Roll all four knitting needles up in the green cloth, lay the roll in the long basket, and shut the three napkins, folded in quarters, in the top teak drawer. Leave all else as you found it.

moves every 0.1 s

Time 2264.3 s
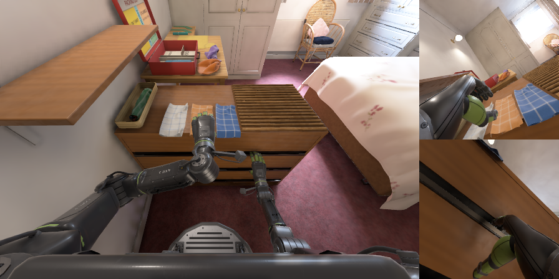C550 R561687356501563578500422563096t515488623i521609623m504607625r487608621l472604602e556629248 L497597346503570572506572430029t515475624i521431625m504431625r487430622l473429609e425608287 E500550

R499501490i500495502m500499500
R499502488i500494502
R500503488
R500503489498500500500i500494502m500495501
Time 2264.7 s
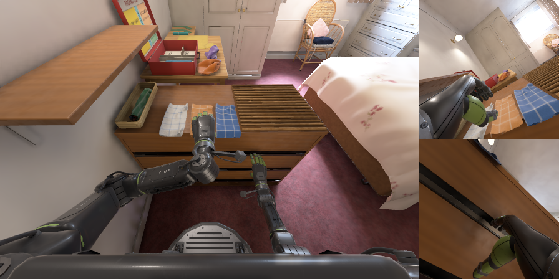C550 R561687352501563578500422563096t515488623i521604625m504609625r487607621l472604602e556630243 L497597346503569572506572430029t515475624i521431625m504431625r487430622l473429609e425608287 E500550

R500503490i501495502
R500501493i501501500m500494501
R500499495i500503499m500499500
Rm500501500
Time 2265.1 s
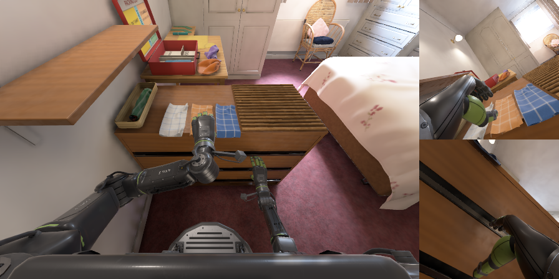C550 R561688349501564577500423564096t515487623i521604625m504605626r487607621l472604602e556630240 L497597346503570572506572430029t515475624i521431625m504431625r487430622l473429609e425608287 E500550

R500499499
Rm500501500
hold
Rt500501500i500499500r500497500l500498501
R500498500t500507502i500496501m500499500
R499497501t500504501m500496500r500495500l500498501
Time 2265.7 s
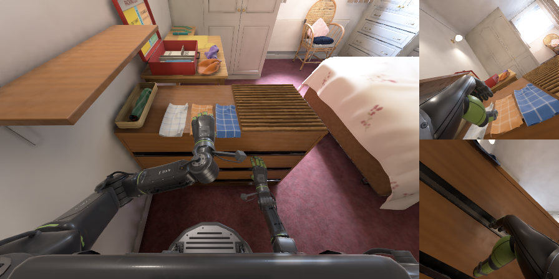C550 R561688349501564577500423564096t515490624i521599626m504606626r487604621l472602603e556630239 L497597346503570572506572430029t515475624i521431625m504431625r487430622l473429609e425608287 E500550

R499497501501500500500t500503501m500496500
R499496501t500504500i500502499m500496500r500495500
R500496502501500500500i500503498m500496500
R500495502502500500500t500504500m500496500r500495500l500495503
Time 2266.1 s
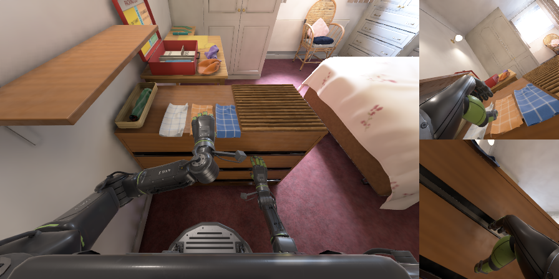C550 R561686350501562578500422562086t515496624i520595627m504599625r488598621l472601604e556630239 L497597346503570572506572430029t515475624i521431625m504431625r487430622l473429609e425608287 E500550

R500495502t500503500m500496500
R500495502501500500500t500505500i501509498m500495500r500495500l500504498
R499495502502500500500m500495500
R499494502t500505500m500495500r500495500
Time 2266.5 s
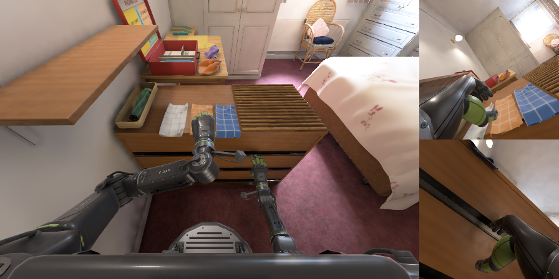C550 R560684351501560580500420560081t516501624i521601626m504593625r488593621l472603603e556630240 L497597346503570572506572430029t515475624i521431625m504431625r487430622l473429609e425608287 E500550

R500494503502500500500t500504500m500495500
R500494503t500505500i500499500m500499500r500501500
R500494503502500500500t500517500i499492502m500496500r500502500l500499500
R500494502t499504500i500493500m500495500r500495500l500492504
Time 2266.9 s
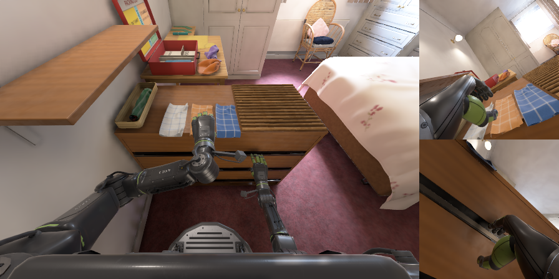C550 R561682353500558581500419558064t515513625i521595627m504589625r488592621l472603603e556630240 L497597346503570572506572430029t515475624i521431625m504431625r487430622l473429609e425608287 E500550

R500494502502500500500t499501500i500496499r500495500
R499494502t500500499i500497498m500495500r500495500
R499494503502500500500t500502500i500494499m500495500r500495500l501492503
R499495503t500503500i500491499m500495500r500495500l501487503
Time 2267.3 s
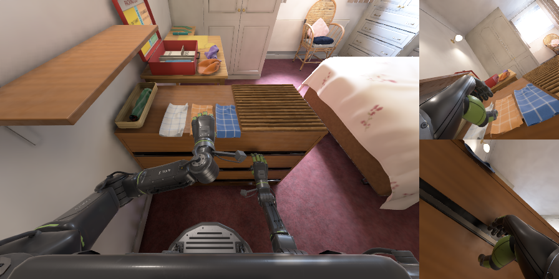C550 R560680354500556583500417556057t515513624i521588626m504582626r488584621l472592608e556630241 L497597346503570572506572430029t515475624i521431625m504431626r487430622l473429609e425608287 E500550

R500495502502500500500t500503500i500490500m500495500r500495500
R500495502t500503500i500489500m500495500r500495500l500488501
R500495502501500500500t500503500i500495500m500495500r500495500l500495500
R500495502502500500500t500503500i500495500m500495500r500495500l500496500
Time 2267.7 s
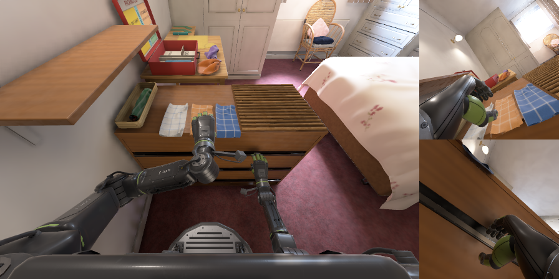C550 R560678355500555584501416555046t515516624i521577626m504577626r488578621l473579609e556630241 L497597346503570572506572430029t515475624i521431625m504431625r487430622l473429609e425608287 E500550

R500496502t500503500i500495500m500495500r500495500l500496500
R499496502t500504500i500495500m500495500r500495500l500496500
R499495501501500500500t500504500i500494500m500495500r500495500l500496500
R500497501t500509500i500494500m500495500r500495500l500496500
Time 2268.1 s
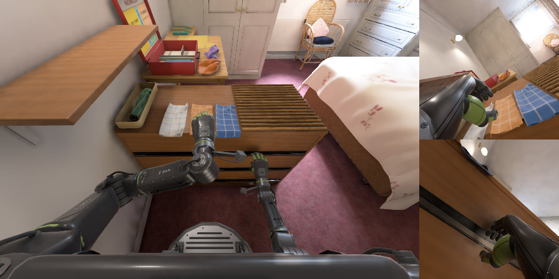C550 R560676356500553585501415553035t515520624i521571626m504570626r488572621l473575609e556630242 L497597346503570572506572430029t515475624i521431625m504431626r487430622l473429609e425608287 E500550

R500497501501500500500t500504500i500494500m500495500r500495500l500496500
Rt500504500r500496500l500495500
Rt500505499i500497499m500498499r500497500l500496500
Rt501513497i500493498m500497499
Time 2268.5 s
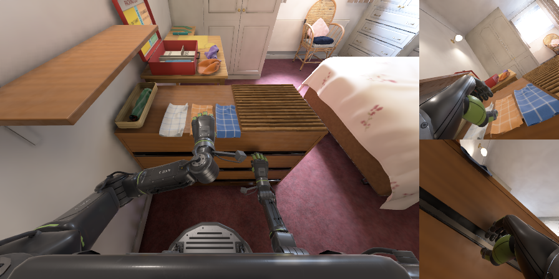C550 R560676356500553585501415553023t515527624i521565625m504565625r488567621l472569609e556630242 L497597346503570572506572430029t515475624i521431625m504431625r487430622l473429609e425608287 E500550

Rt500502500i500499500m500499500
Rt500505499i500498500m500498500
R500499500t499495501i500504501m500502500
R500499502
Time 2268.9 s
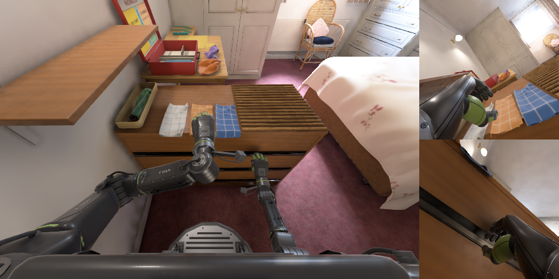C550 R560676356500553585501415553018t515531623i521563625m504564625r488566621l472568609e556630242 L497597346503570572506572430029t515475624i521431625m504431625r487430622l473429609e425608287 E500550

R500500505
R500500507
R500500508
R500501507
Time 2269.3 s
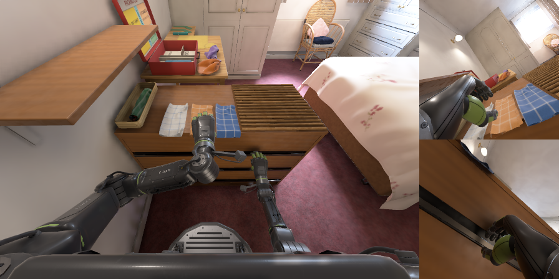C550 R560676359500553585501415553022t515529624i521565625m504566625r488566621l472568609e556630245 L497597346503570572506572430029t515475624i521431625m504431625r487430622l473429609e425608287 E500550

R500500506
hold
hold
hold
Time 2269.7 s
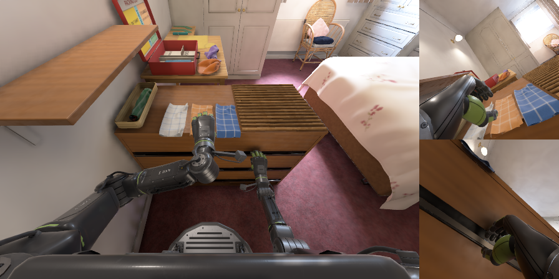C550 R560676360500553585501415553022t515529624i521565625m504566625r488566621l472568609e556629247 L497597346503570572506572430029t515475624i521431625m504431625r487430622l473429609e425608287 E500550

R500500500503500499500
R500501501506500499500
R500502502507500500500
R500502502507500500500
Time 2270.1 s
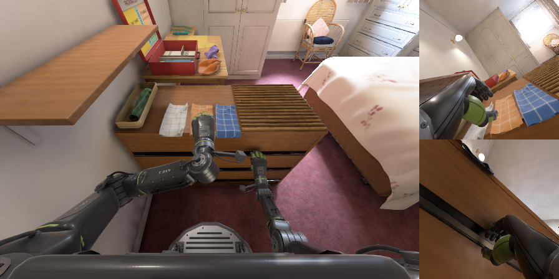C550 R560677361501545589500411545022t515529624i521565625m504566625r488566621l472568609e556628252 L497597346503570572506572430029t515475624i521431625m504431625r487430622l473429609e425608287 E500550

R500502503506500500500
R500501503505500500500
R500501503
R500502504
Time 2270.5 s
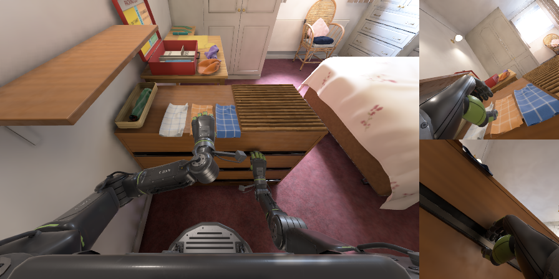C550 R560678362501540592500408540021t515529624i521565625m504565624r488566621l472568609e557626261 L497597346503570572506572430029t515475624i521431625m504431626r487430622l473429609e425608287 E500550

R500502505m499500501
R500503507
R501504508
Rm500502501e505482533
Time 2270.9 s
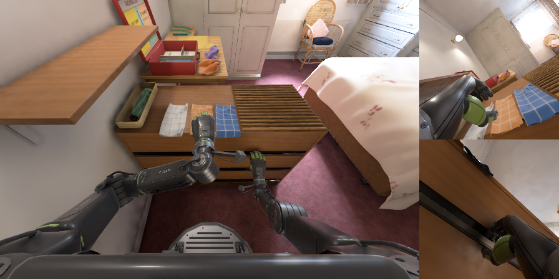C550 R560679363501538592500408538021t515529624i521565625m504564625r488566621l472568609e558622271 L497597346503569572506572431029t515475624i521431625m504431626r487430622l473429609e425608288 E500550

R501501507m500502502
hold
hold
hold
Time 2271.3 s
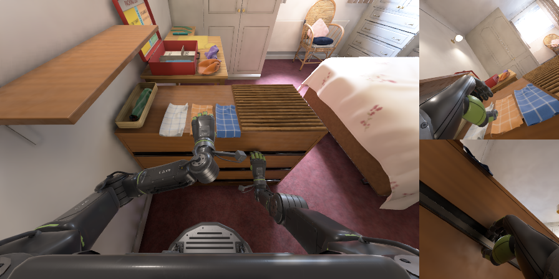C550 R560678363501538593500407538021t515529624i521566625m504564625r488566621l472568609e559618276 L497597346503569572506572431029t515475624i521431625m504431625r487430622l473429609e425608288 E500550

R500501505498499500500e498508487
R500500501499499500500e496515473
R500499498500500501500e497513476
R500498496501500501500m500502501e498508484
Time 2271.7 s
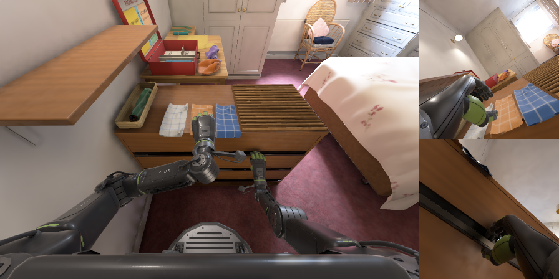C550 R560678362501537593500407537022t515529624i521565625m504566626r488566621l472568609e557623268 L497597346503570572506572430029t515475624i521431625m504431625r487430622l473429609e425608287 E500550

hold
R499499497m500500499
Rm500499499
hold
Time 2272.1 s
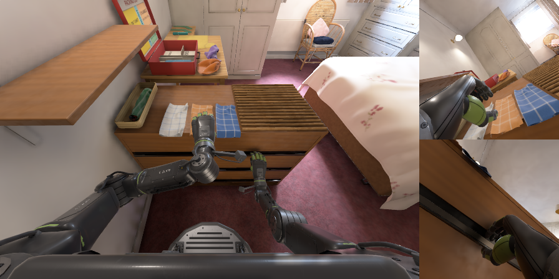C550 R560678361500537593500407537022t515529624i521565625m504566626r488566621l472568609e557624265 L497597346503570572506572430029t515475624i521431625m504431625r487430622l473429609e425608287 E500550

hold
hold
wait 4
Re499509487 Le501502502
Re497517478 L500498499e502505504
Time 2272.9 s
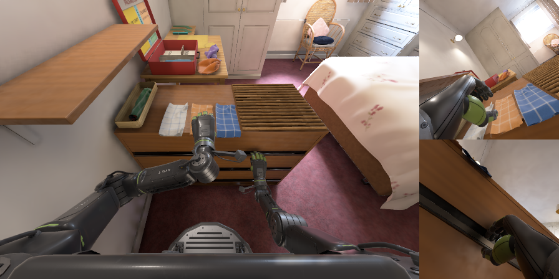C550 R560678361500537593500407537022t515529624i521565625m504566626r488566621l472568609e557625263 L497597346503570572506571430029t515475624i521431625m504431625r487430622l473429609e425608287 E500550

R499498499e496521475 Le503508505
Re497521477 Le504509505
Re498521479 Le504510506
Re498521482 Le504510507
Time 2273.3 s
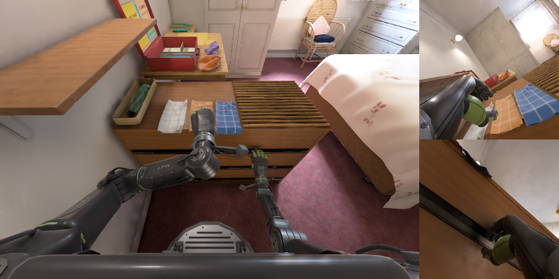C550 R563673362500537593500407537022t515529624i521565625m504566626r488566621l472568609e559629254 L500592346503570572506572430029t515475624i521431625m504431625r487430622l473429609e430607290 E500550

R500499499e498518485 Le504509506
Re499515488 L499499500e504508505
Re499511492 Le503506504
R499499500 L500500499
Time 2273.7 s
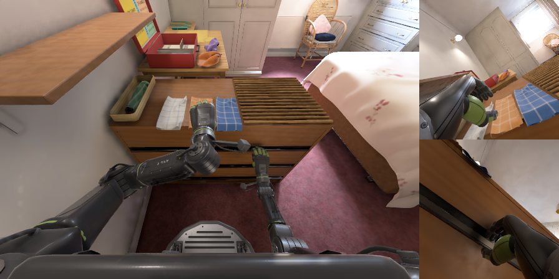C550 R560668364500537593500407537022t515529624i521565625m504566626r488566621l472568609e555632250 L497587348502570572506572430029t515475624i521431625m504431625r487430622l473429609e428606294 E500550

hold
hold
L499500500
hold
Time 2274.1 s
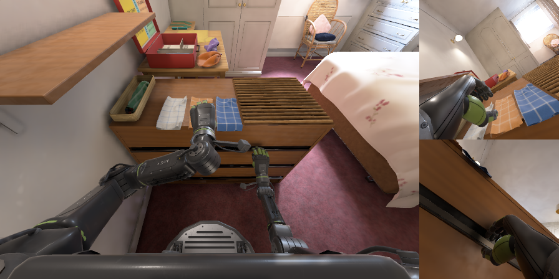C550 R560668364500537593500407537022t515529624i521565625m504566626r488566621l472568609e555632250 L497587348502570572506572430029t515475624i521431625m504431626r487430622l473429609e429606294 E500550

hold
R500500500
R500501501501500500500
R500502502
R500502503501500500500
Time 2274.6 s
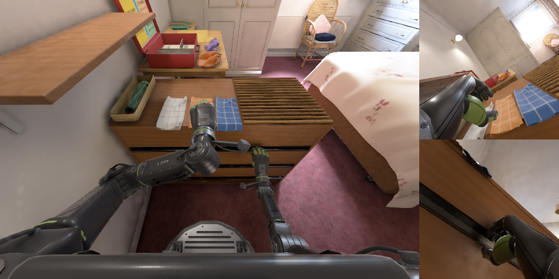C550 R560669364500536593500407536022t515529624i521566625m504566626r488566621l472568609e555631252 L497587348502570572506572430029t515475624i521431625m504431626r487430622l473429609e428606294 E500550

R500502502
R500502502
R500503502
R500504502m500498499
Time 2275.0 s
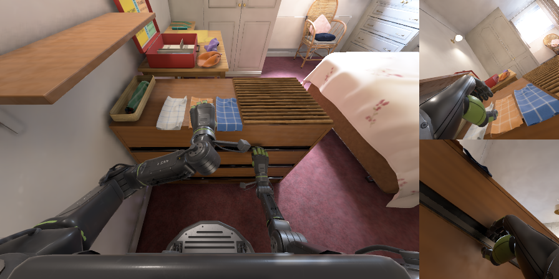C549 R560669365500535594500406535023t515529624i521567626m504567626r488566621l472568609e555631255 L497587348502570572506572430029t515475624i521431625m504431625r487430622l473429609e429606294 E500550

R500504502i500498500
R500504503
Ri500496499m500497499
hold
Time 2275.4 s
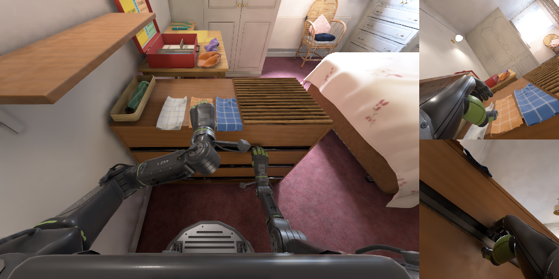C549 R560670366500534594500406534024t515529624i521567626m504567625r488566622l472568609e555630256 L497587348502569572506572431029t515475624i521431625m504431626r487430622l473429609e429606294 E500550

Rm500496500
Ri500496499m500496500
hold
R500505501i500495499m500496499
R500506500
R500506499m500495499
R500507498
Ri500494499r499499500
Ri500493498m501493498r499498500
hold
Ri500492498
R499506498m500492497r501498499
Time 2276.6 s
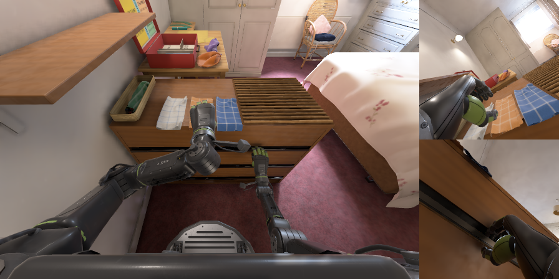C549 R560670365500534594500406534024t515528624i522567626m504567626r487567622l472568609e555630256 L497587348503569572506572431029t515475624i521431625m504431625r487430622l473429609e429606294 E500550

R499506497i499492498r501497499
R499506495i499491498
R499507494
R499507494m500492498
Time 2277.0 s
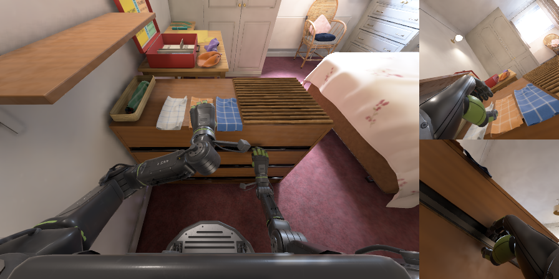C549 R560670365500534594500406534024t515528624i521567626m504567626r487566622l472568609e555631255 L497587348503569572506572431029t515475624i521431625m504431626r487430622l473429609e429606294 E500550

Rm500491497
Ri500490498
Ri500490497
R500507497m500490496
Ri499490497r501500500
R500507495i499490497m501490496
R500507494
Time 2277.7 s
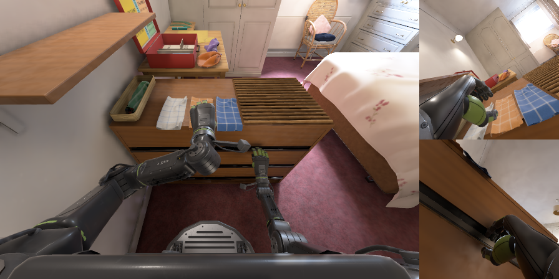C549 R560670364500534594500406534023t515528624i521566625m504566625r488565621l472568609e555631254 L497587348503569572506572431029t515475624i521431625m504431625r487430622l473429609e429606294 E500550

R500507494i499490497r499501500
R499507495
Rm500490496
Ri500492498m500489496
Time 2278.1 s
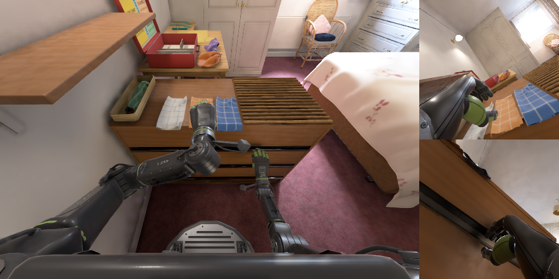C549 R560670363500534594500406534022t515528624i520564625m504567626r487566621l472568609e555631253 L497587348503569572506572431029t515475624i521431625m504431625r487430622l473429609e429606294 E500550

hold
hold
R499503496i500493498
R499499495m500488495
R499496495i500497499
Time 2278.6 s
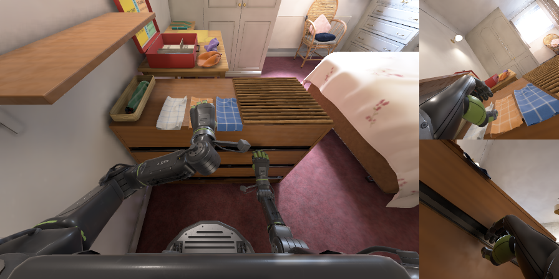C550 R560670361500536593500407536015t515528624i520558623m504558622r487566621l472568609e555632250 L497587348502570572506572430029t515475624i521431625m504431625r487430622l473429609e428606294 E500550

R500491498t500497501i501508502m500507502r500503500l500503500
R500495498i501509502m500512504
R500499498t500495500i500510501m500513503r500505500l500505500
R500502498l500503500
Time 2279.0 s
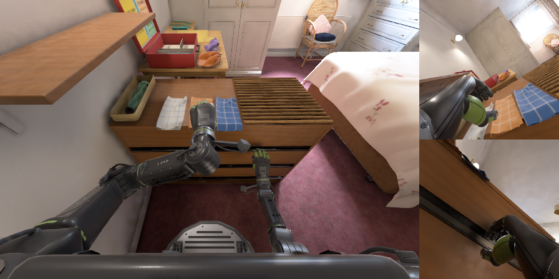C550 R560668361500536593500407536027t514525625i521567625m504567625r487569621l472572609e555632248 L497587348502570572506572430029t515475624i521431625m504431625r487430622l473429609e428606294 E500550

R500502498499500500500t501496499i500505500m500505500r500504500l500503500
R500501498t501496500i500504500m500504500r500503500l500503500
R499502497t500494500i500505500m500506500r500505500l500505500
R499502497499500500500
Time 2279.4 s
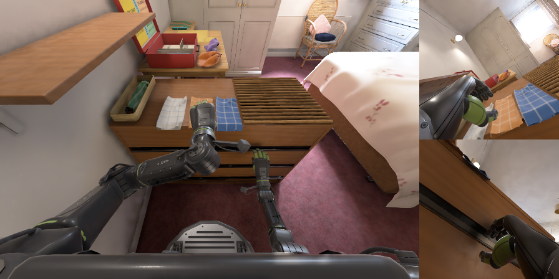C550 R560670359500537593500407537041t515519624i521575625m504575625r487575621l472577609e555632247 L497587348502570572506572430029t515475624i521431625m504431625r487430622l473429609e428606294 E500550

R500502498t500495500i500505500m500505500r500505500l500505500
R500502498
R500502498499500500500t500495500i500505500m500505500r500505500l500505500
R500502498
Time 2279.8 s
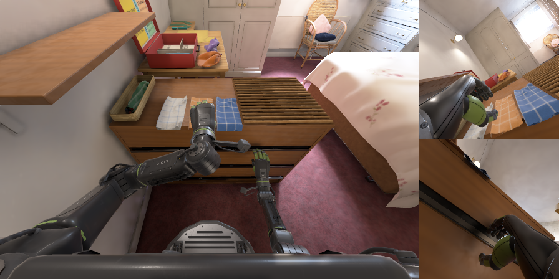C550 R560671359500538593500407538052t515514624i521580625m504581625r487581621l472583610e555632247 L497587348502570572506572430029t515475624i521431625m504431625r487430622l473429609e428606294 E500550

R499502498t500495500i500505500m500505500r500505500l500505500
R500502498499500500500
R500501498t500495500i500505500m500504500r500505500l501504500
R500501498m500503500l501502500
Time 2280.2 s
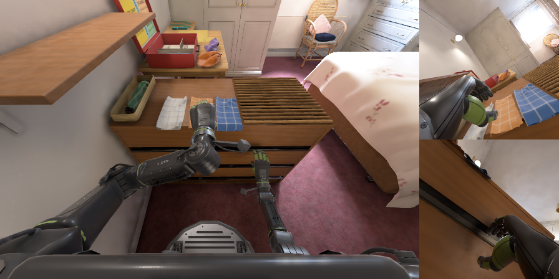C550 R560672358500539592500408539062t515508624i521586625m504585625r487586621l472589609e555632246 L497587348502570572506572430029t515475624i521431625m504431625r487430622l473429609e428606294 E500550

R499502499499500499500t500495500i500504500m500504500r500505500l500504499
R500502499t500496500i500504500m500504500
R500501499499500500500t500495500i500504500m500505500r500504500l500504499
R500501498t500496500i500504500m500504500r500504500l500503499
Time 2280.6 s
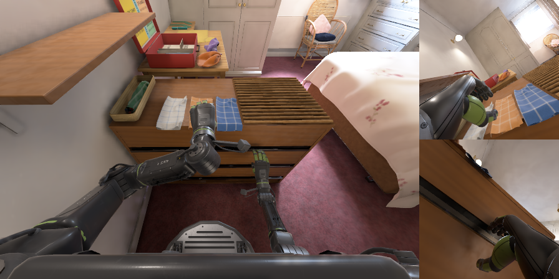C550 R560673357500540592500408540073t515503624i521591625m504591625r487591621l472592608e555632246 L497587348502570572506572430029t515475624i521431625m504431625r487430622l473429609e428606294 E500550

R499501499t500495500i500504500m500505500r500505500l500504498
R499502499499500500500i500504500m500504500r500504500l500504498
R500501499t500495500i500505500m500505500r500504500l500505498
R500501499i500504500m500504500r500504500l499506498
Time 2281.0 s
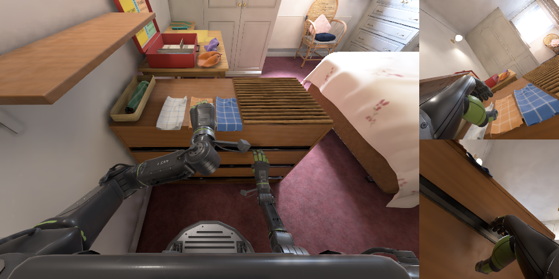C550 R560674357500541591500409541085t514497624i521597625m504597625r487597621l473595607e555632245 L497587348502570572506572430029t515475624i521431625m504431625r487430622l473429609e428606294 E500550

R500502499t501495500i500505500m500505500r500505500l499506497
R500502499499500500500l500504498
R500501499t500495500i500504500m500505500r501505500l500505497
R500501499i500503500l499505497
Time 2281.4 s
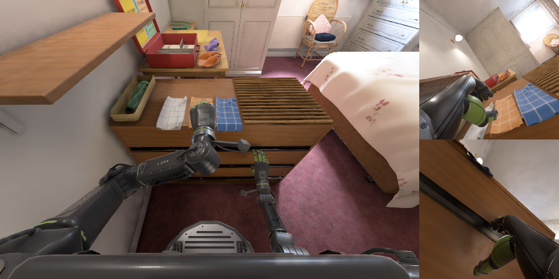C550 R560675356500542591500409542096t515491624i521603625m504602625r488603622l473599605e555632245 L497587348502570572506572430029t515475624i521431625m504431626r487430622l473429609e428606294 E500550

R500501499499500500500t500496499i500504499m500505500r500505500l499506497
R500501500
R499502499
hold
